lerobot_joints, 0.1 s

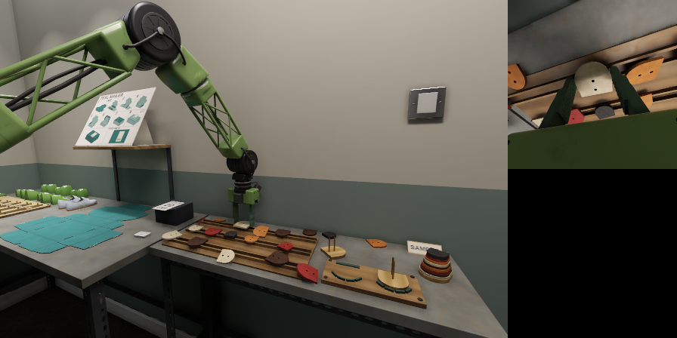R joints -16 48 92 0 39 -10, 903 235 27, 0 0 -100, 44 -90 0, 59. Torso joints 592. Base. Camera 461 -479 357, 56 81 -14, 82 -57 -2
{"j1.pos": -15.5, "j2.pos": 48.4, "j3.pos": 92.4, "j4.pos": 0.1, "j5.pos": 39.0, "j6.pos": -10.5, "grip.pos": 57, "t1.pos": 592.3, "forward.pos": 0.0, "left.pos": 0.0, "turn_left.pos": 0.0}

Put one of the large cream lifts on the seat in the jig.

{"j1.pos": -13.7, "j2.pos": 47.0, "j3.pos": 92.1, "j4.pos": 0.0, "j5.pos": 40.7, "j6.pos": 0.1, "grip.pos": 49, "t1.pos": 592.3, "forward.pos": 0.1, "left.pos": 0.0, "turn_left.pos": 0.0}
